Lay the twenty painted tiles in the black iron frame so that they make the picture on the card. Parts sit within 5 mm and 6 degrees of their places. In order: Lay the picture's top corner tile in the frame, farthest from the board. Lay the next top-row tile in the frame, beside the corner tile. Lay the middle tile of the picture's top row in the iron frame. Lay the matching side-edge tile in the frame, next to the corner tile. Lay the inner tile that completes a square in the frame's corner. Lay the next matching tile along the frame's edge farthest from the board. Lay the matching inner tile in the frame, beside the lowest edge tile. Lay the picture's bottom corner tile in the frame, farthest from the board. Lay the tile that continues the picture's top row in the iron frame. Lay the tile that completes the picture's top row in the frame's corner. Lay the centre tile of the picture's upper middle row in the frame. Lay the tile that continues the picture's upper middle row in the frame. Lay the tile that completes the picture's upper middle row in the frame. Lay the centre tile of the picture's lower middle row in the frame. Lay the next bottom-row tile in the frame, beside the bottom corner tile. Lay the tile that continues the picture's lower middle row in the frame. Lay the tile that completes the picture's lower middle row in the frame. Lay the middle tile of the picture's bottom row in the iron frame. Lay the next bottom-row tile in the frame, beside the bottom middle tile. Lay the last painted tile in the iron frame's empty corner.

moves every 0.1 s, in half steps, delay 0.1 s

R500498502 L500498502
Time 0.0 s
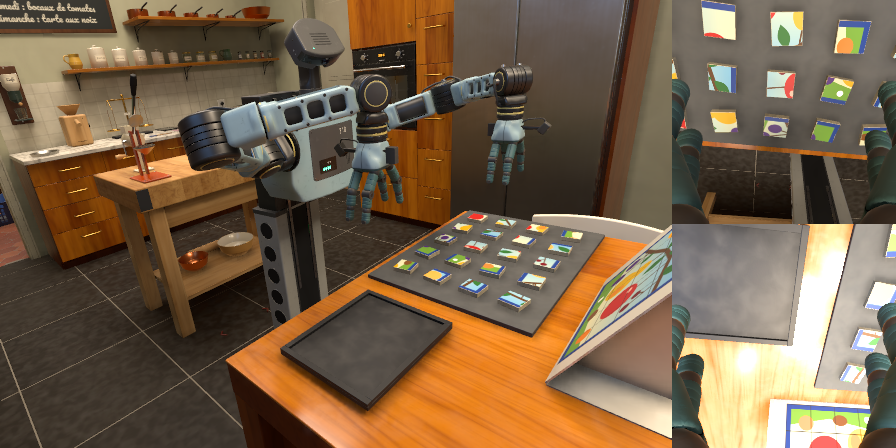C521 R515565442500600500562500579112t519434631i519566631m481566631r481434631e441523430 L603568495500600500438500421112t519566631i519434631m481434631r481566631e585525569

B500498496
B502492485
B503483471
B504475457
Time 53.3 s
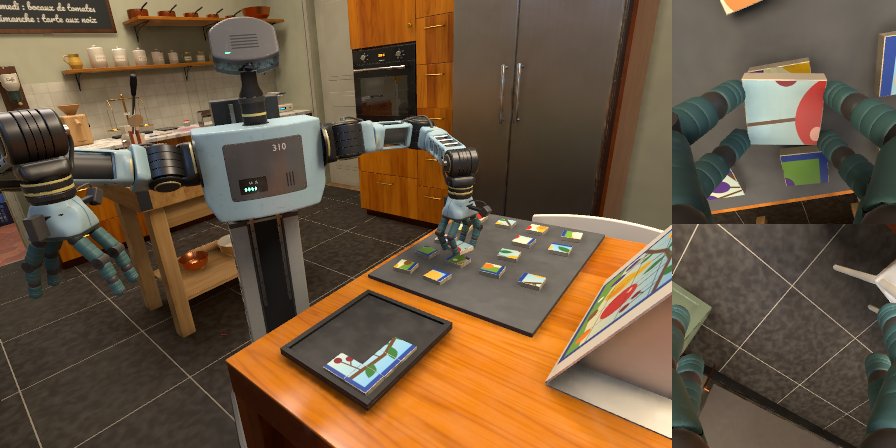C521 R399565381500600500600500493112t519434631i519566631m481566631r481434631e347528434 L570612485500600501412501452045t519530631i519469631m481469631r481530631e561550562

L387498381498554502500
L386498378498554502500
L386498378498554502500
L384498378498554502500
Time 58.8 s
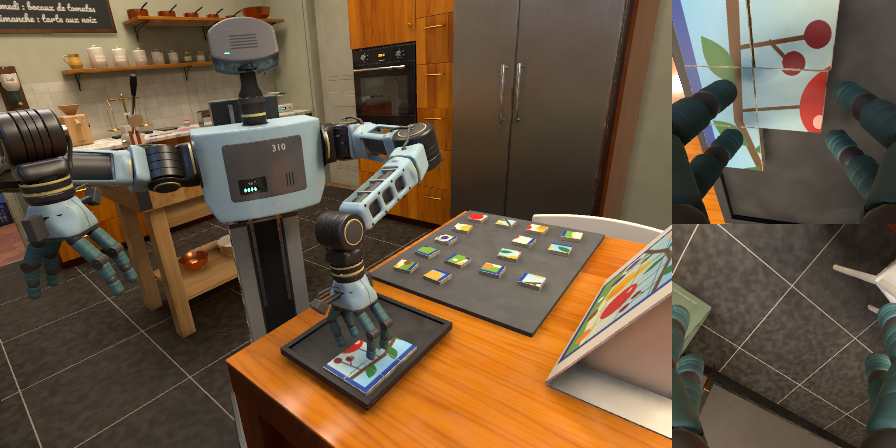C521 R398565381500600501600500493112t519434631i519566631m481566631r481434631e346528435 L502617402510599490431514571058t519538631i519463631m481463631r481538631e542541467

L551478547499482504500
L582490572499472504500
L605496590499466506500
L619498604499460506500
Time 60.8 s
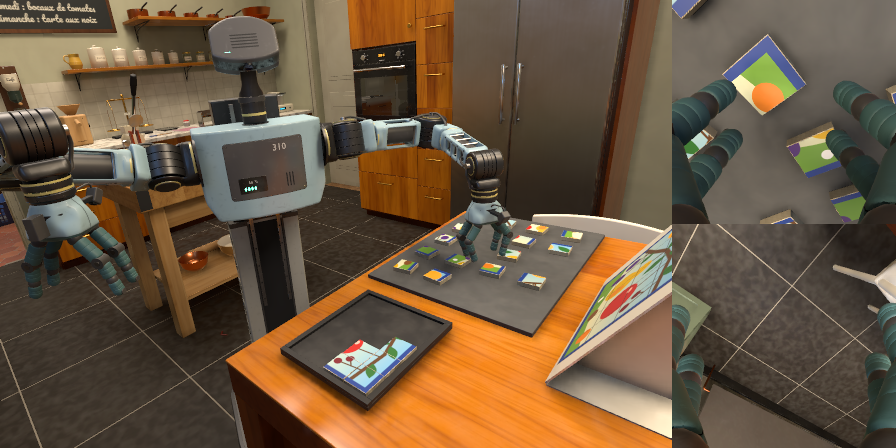C521 R399565381500600501600500493112t519434631i519566631m481566631r481434631e346528434 L587612476503600496403502476059t519538631i519463631m481463631r481538631e567547552

L626500613504454503500e483512530
L628502612504456503500
L624502609504456503500
L612508599504456501500
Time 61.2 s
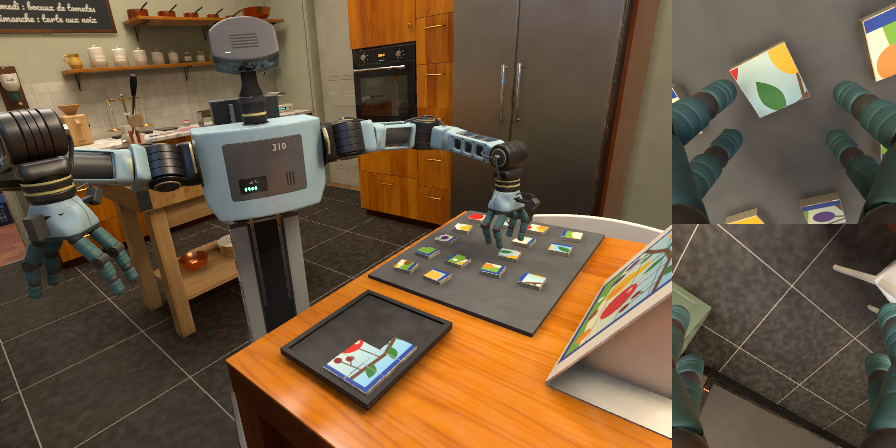C521 R399565382500600500600500493112t519434631i519566631m481566631r481434631e346527434 L607612493501600498411500454059t519538631i519463631m481463631r481538631e563550558

L594514584504456501500
L569514562504464499500
L546512542502472498500
L524506526
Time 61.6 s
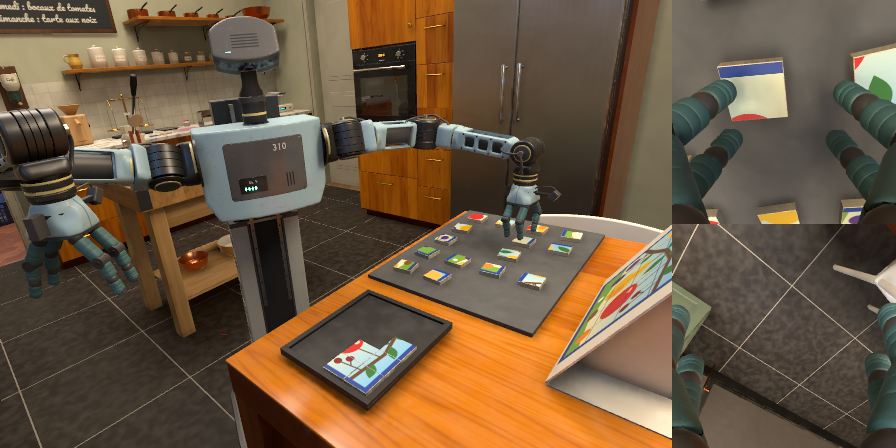C521 R399565382500600500600500493112t519434631i519566631m481566631r481434631e346527434 L622614507500600499424499435059t519538631i519463631m481463631r481538631e564549556

L512502514
hold
hold
hold
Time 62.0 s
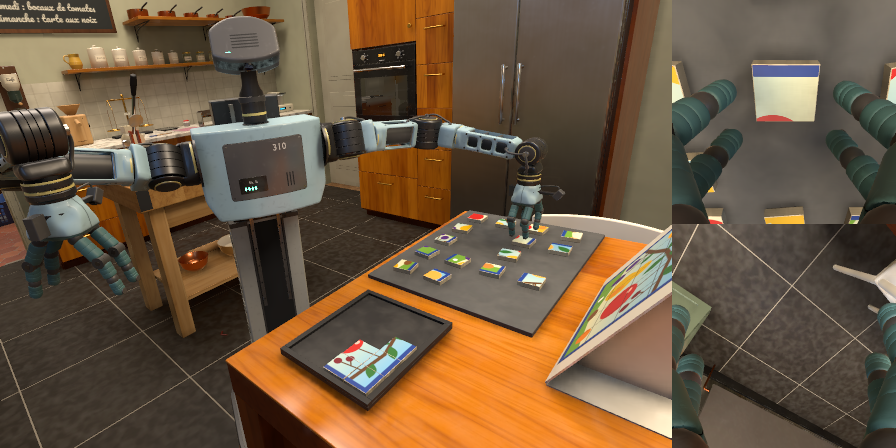C521 R399565382500600500600500493112t519434631i519566631m481566631r481434631e346527434 L626615510500600500429500429059t519538631i519463631m481463631r481538631e565548556

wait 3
L496498499
L494498499
hold
hold
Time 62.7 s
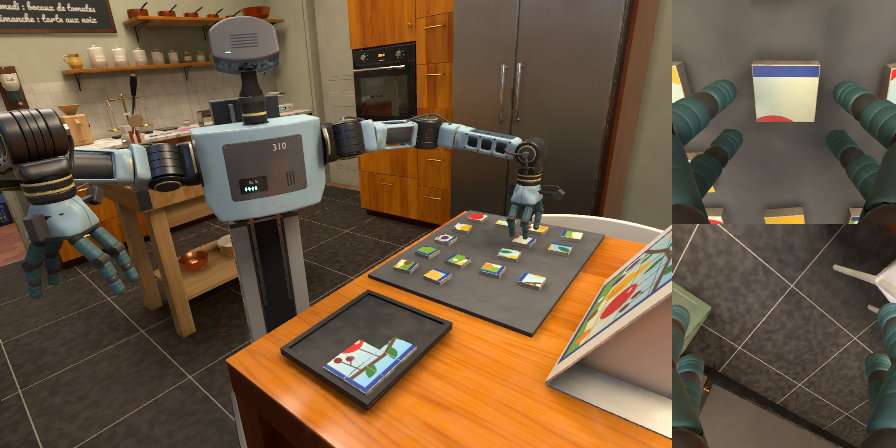C521 R399565382500600500600500493112t519434631i519566631m481566631r481434631e347527434 L626615510501600500429500429059t519538631i519463631m481463631r481538631e565548556

hold
L498518500
L498538500500498502500t500496500i500503500m500503500r500496500
L498544500i500506500m500506500r500494500
L498538502t500496500i500505500m500505500r500496500
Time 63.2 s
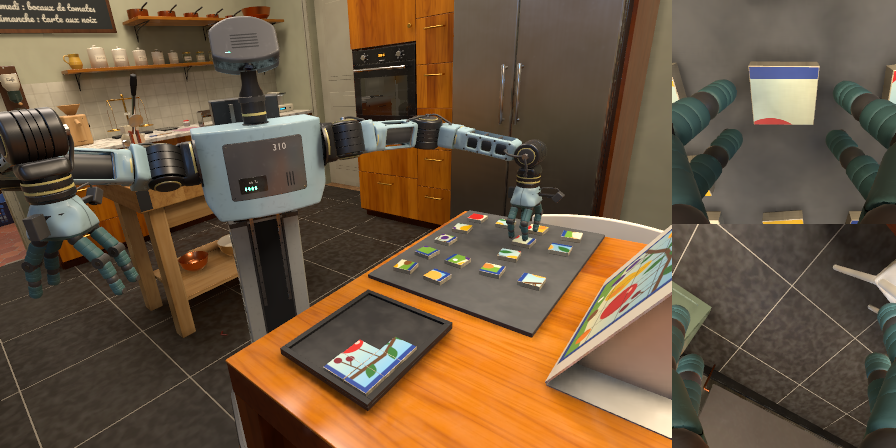C521 R399565382500600500600500493112t519434631i519566631m481566631r481434631e347527434 L625617510500600500429500429058t519537631i519463631m481463631r481538631e565548555

L498524502500500500500t500495500i500505500m500505500r500495500
L498514502t500498500i500501500m500501500r500499500
Lt500497500i500506499m500506499r500494499
Lt500494499i500511498m500511498r500490498
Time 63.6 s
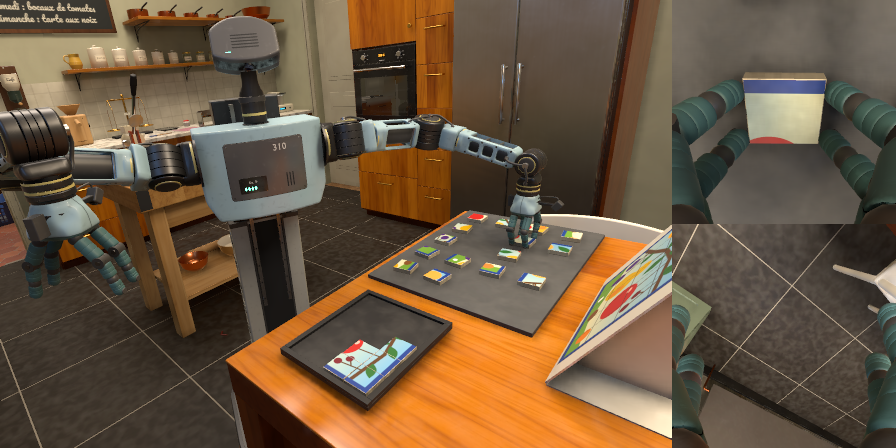C521 R399565382500600500600500493112t519434631i519566631m481566631r481434631e347527434 L625623510500600500430500429048t519532631i519468631m481468631r481533631e566548554

Lt500492498i500514497m500514497r500486497
hold
Lt500493499
Lr500488498
L498496502
L498484502
L498468500e497506506
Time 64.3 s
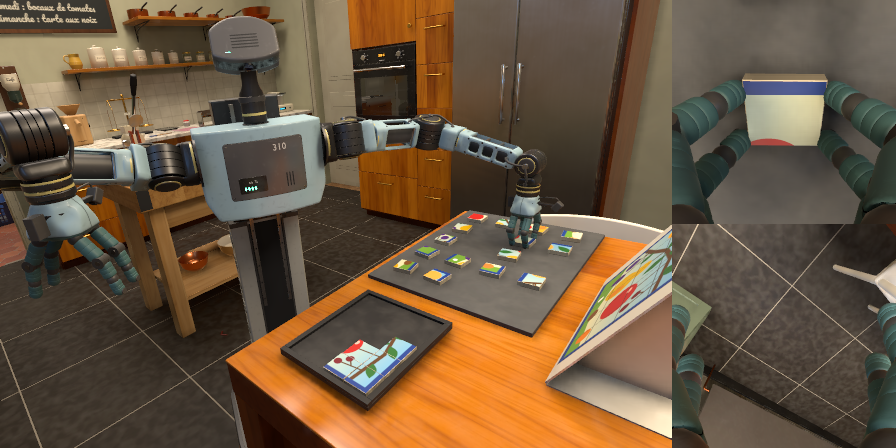C521 R399565382500600500600500493112t519434631i519566631m481566631r481434631e347527434 L625623510500600500430500429045t519531631i519470631m481470631r481531631e566548554

L496450499e494504511
L489442494500504500500e494506511
L467448479500510500500e492508515
L442462460500518500500
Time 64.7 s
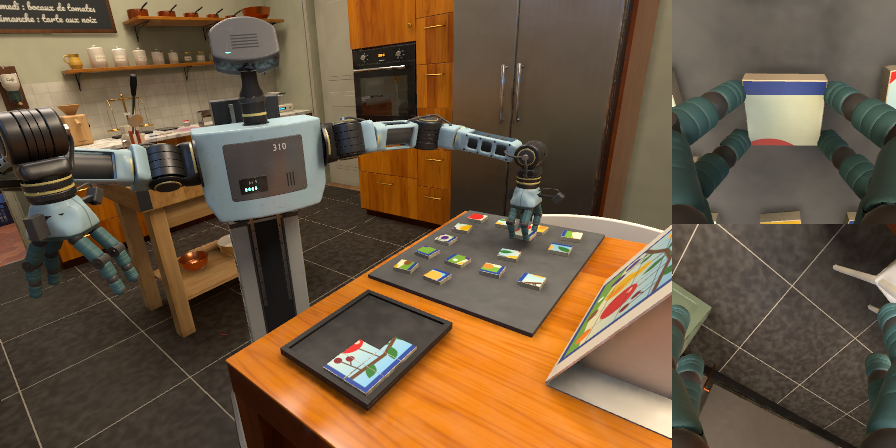C521 R399565382500600500600500493112t519434631i519566631m481566631r481434631e347528434 L625616509500600500429500430045t519531631i519470631m481470631r481531631e565549555

L407478435500528500500
L380488416500536500500
L361494405500540502500
L352496399500542502500
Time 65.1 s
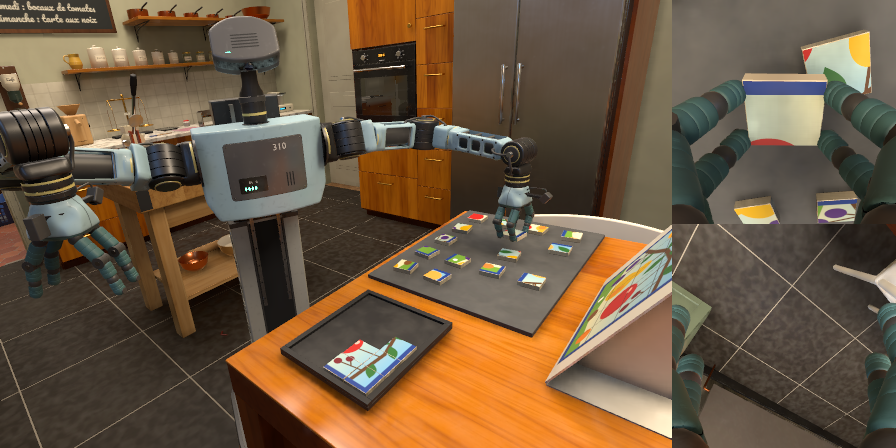C521 R399565382500600500600500493112t519434631i519566631m481566631r481434631e347527434 L611612499501600500419501441045t519531631i519470631m481470631r481531631e563550558

L350498399500544502500e514492474
L348500397500544502500e520492461
L348500397500546502500e527490444
L348500397499544504500
